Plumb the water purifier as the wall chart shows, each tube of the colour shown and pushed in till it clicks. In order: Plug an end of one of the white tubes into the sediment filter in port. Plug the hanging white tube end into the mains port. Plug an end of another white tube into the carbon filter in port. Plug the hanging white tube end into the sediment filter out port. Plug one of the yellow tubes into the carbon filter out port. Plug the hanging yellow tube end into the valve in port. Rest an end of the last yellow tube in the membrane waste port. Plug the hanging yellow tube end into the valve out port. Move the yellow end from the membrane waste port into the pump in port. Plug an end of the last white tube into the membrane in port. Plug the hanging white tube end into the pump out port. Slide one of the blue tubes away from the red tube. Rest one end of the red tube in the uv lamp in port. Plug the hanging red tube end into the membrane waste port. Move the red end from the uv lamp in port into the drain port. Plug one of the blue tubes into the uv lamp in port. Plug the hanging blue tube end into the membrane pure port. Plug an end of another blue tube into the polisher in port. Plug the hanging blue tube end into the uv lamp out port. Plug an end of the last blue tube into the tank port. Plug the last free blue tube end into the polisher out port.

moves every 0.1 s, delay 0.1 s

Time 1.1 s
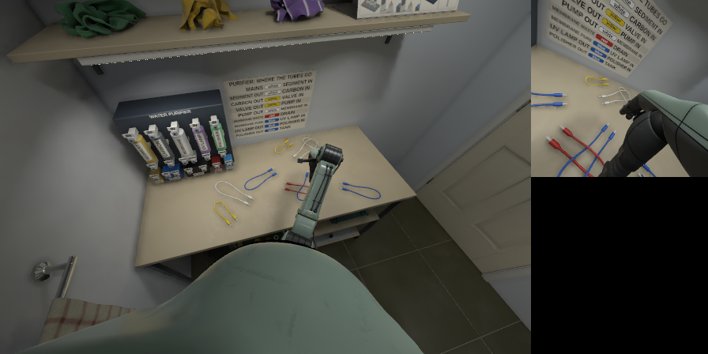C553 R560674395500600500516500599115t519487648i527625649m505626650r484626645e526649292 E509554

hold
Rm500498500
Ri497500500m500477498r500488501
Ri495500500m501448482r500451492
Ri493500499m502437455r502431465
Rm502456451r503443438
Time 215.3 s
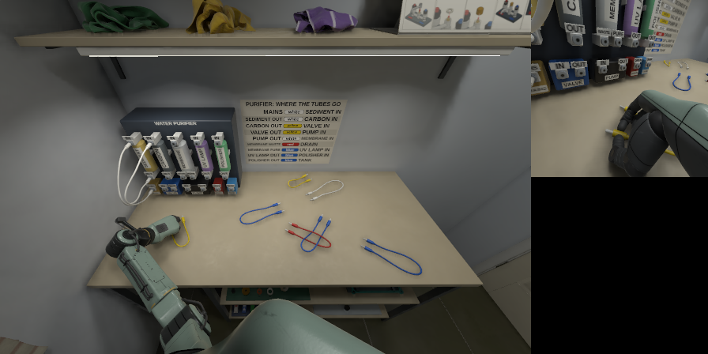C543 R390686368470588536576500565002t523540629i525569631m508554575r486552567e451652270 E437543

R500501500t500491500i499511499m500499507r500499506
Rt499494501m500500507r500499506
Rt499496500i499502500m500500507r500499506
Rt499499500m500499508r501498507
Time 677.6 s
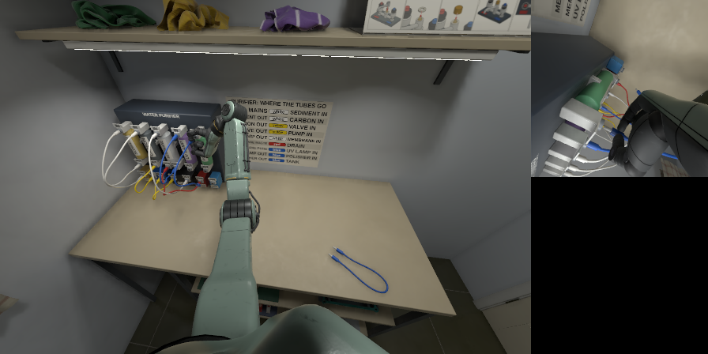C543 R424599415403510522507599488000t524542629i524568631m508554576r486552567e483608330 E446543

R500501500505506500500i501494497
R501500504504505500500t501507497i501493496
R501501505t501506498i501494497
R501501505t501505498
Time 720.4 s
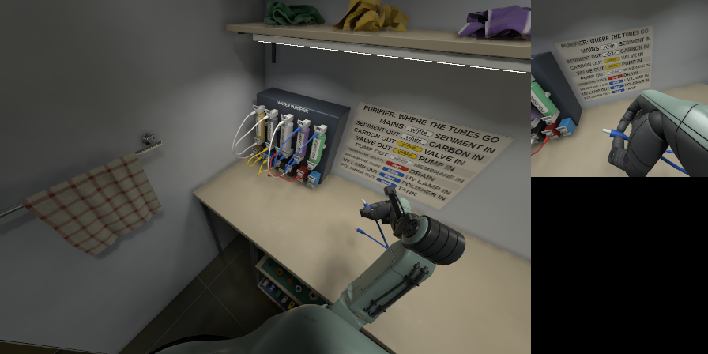C543 R586618344465574558590509542002t523539629i525565631m508554575r486552567e540648270 E446543

B531500496
B541500496
B548500495
B553500494
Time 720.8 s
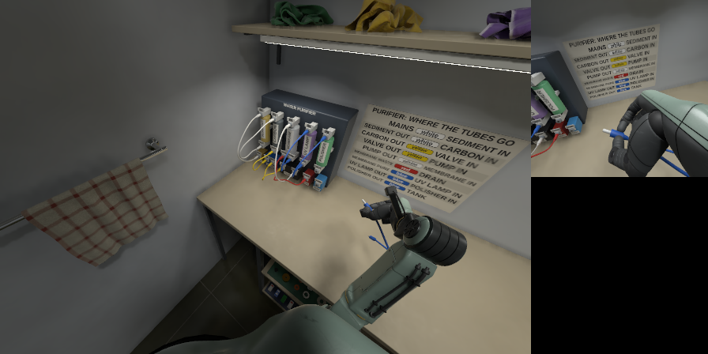C543 R587618344465574558590509543002t523539629i525565631m508554575r486552567e543648267 E446543

B556500494
B556500494
R499500501 B554500493
B551500494
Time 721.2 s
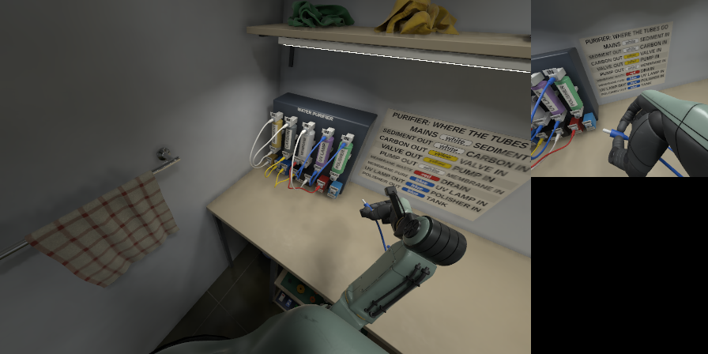C543 R587618344465574558590509542002t523539629i525565631m508554575r486552567e544648267 E446543

B545500495
B536500496
B526500497
B516500498
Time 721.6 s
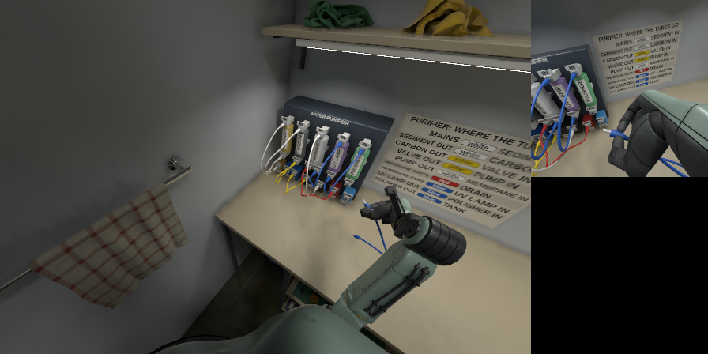C543 R587618344465574558590509542002t523539629i525565631m508554575r486552567e543648268 E446543

hold
hold
hold
hold
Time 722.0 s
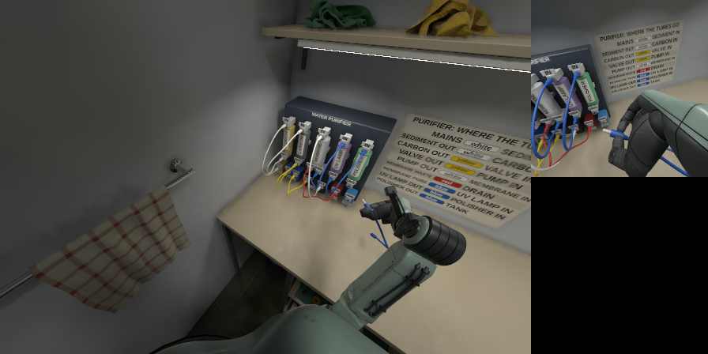C543 R586618344465574558590509542002t523539629i525565631m508554575r486552567e540648269 E446543

hold
B500500500
hold
hold
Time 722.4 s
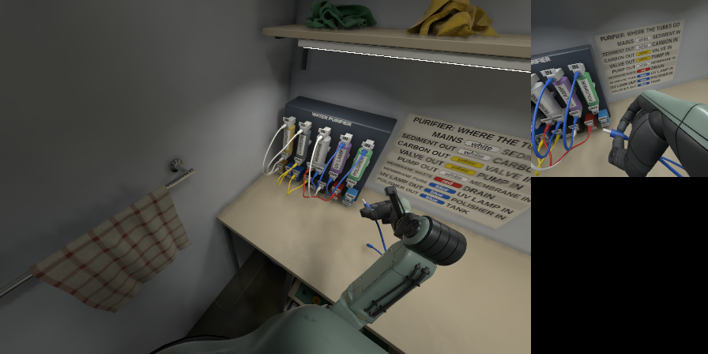C543 R587618344465574558590509542002t523539629i525565631m508554575r486552567e541648269 E446543

R506500502499503503500
R514501505497508507500
R525505508495514512500
R532512510493519516500t502507497
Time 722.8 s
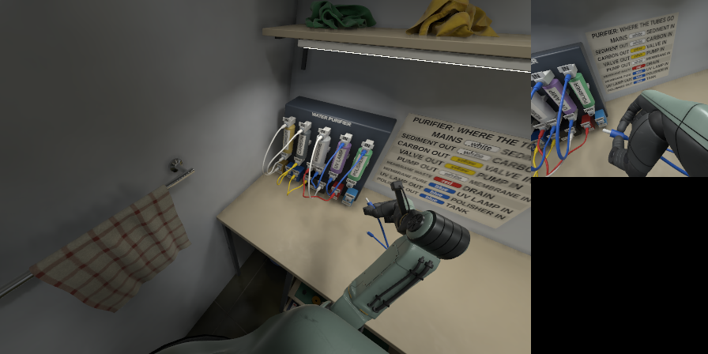C543 R591619345464573559592517534002t523539629i525565631m508554575r486552567e543646271 E446543

R533525510491521518500
R530538509490522519500t502508496i501493496
R526548508490522518500t502510496i502492496
R524553506490521517500t502511495i502491495
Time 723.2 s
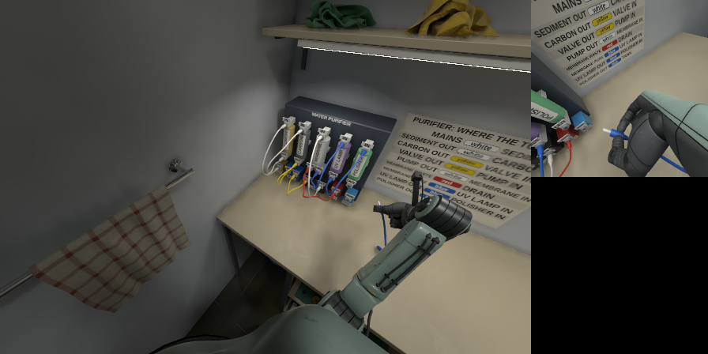C543 R605631350462570561588547501002t524539628i525565631m508554575r486552567e548640276 E446543

R524556504491520517500t501512495i502489494
R524556504491519516500t502513494i502488493
R522552504491518514500
R518547505492517513500
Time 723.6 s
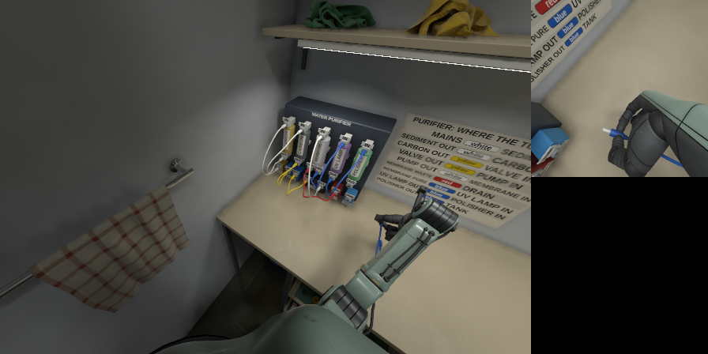C543 R615656352462568562569566470001t524540628i528565631m508554575r486552567e550638278 E446543

R507537510494513510500i498488492
R494526516496509506500
R481515523497505502500
R471506528
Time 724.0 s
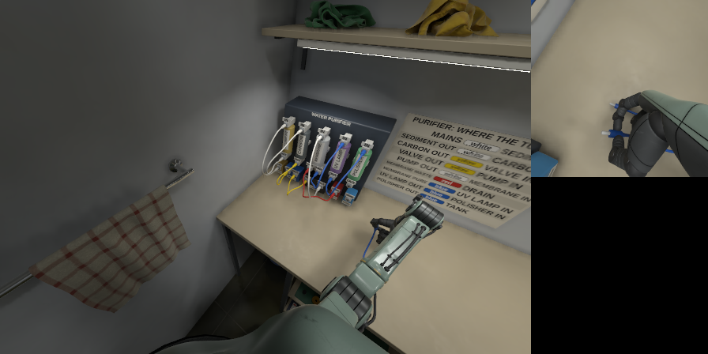C543 R616670358463568563553572454000t523540629i534563630m508554575r486552567e552633282 E446543

R468502530t504508496i493493496
R468502530t503506497i492496498
R470501530
R473500529i499495498
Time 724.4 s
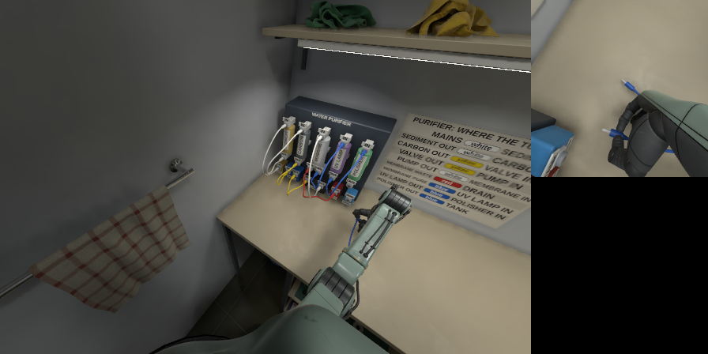C543 R603672371464569563553571453001t524539629i525565631m508554575r486552567e545635288 E446543

R478499527i501496498
R483497524
R490497518
R495497512
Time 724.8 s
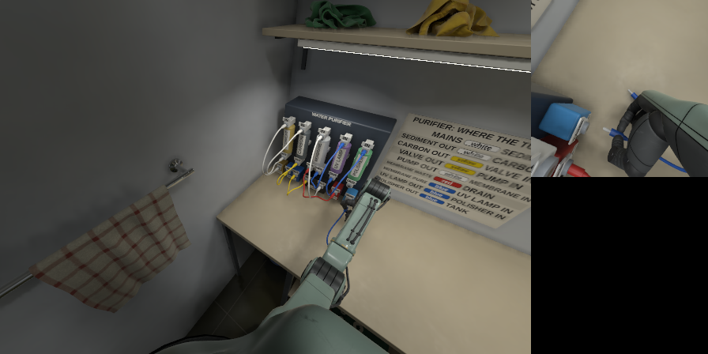C543 R594671382464569563553571453002t524539628i525566631m508554575r486552567e541633294 E446543

R498498506
hold
hold
hold
hold
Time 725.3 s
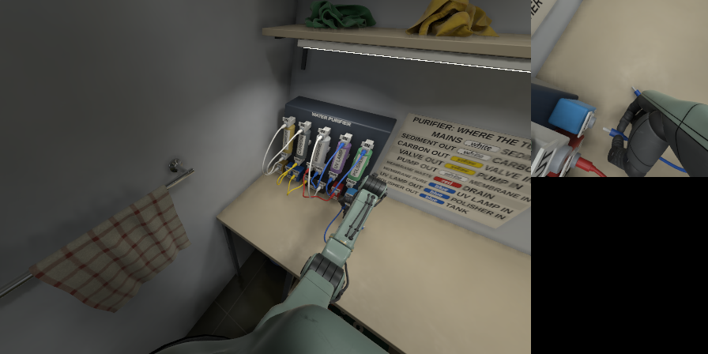C543 R593670385464569563553571453002t524540628i525566631m508554575r486552567e541632297 E446543

hold
R503500503504500500500
R506501507506500499500
R507501508505500499500
R507501507503500500500
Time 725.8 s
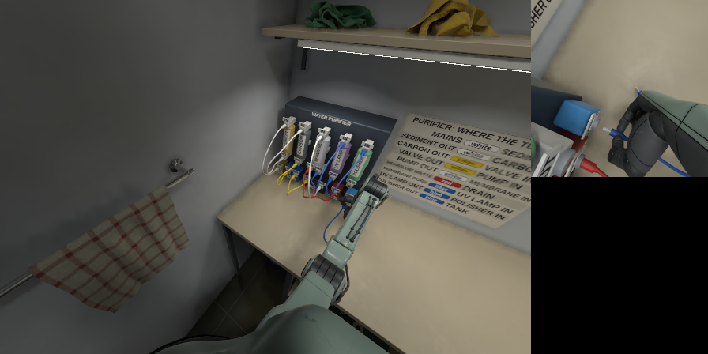C543 R595671387464565566554573457002t524540628i525566631m508554575r486552567e541632296 E446543

R505501506502500500500
R503500504
hold
R501499500
